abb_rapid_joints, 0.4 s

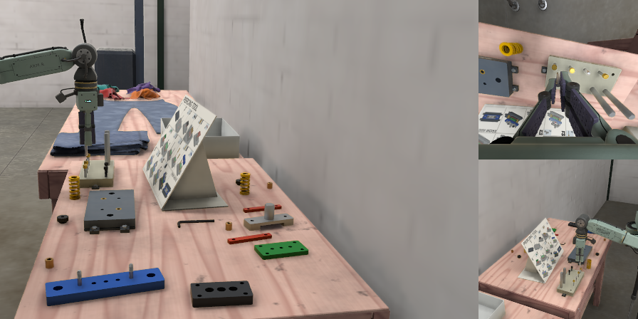R joints -96 110 72 103 -114 -102 -10, 570 295 141, 0 1 -100, 4 100 1, 7. Torso joints 601. Base. Camera 345 -1298 497, 40 88 -25, 91 -40 4
MoveAbsJ [-96.5,110.4,71.5,102.5,-114.0,-102.4,-10.0], vmax, fine, tool0;
g_MoveTo 6.6;
Set_torso [601.4];
Set_base [0.0,0.0,0.0];

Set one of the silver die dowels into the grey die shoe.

MoveAbsJ [-91.2,111.6,68.6,111.8,-118.6,-100.2,-25.3], vmax, fine, tool0;
g_MoveTo 4.6;
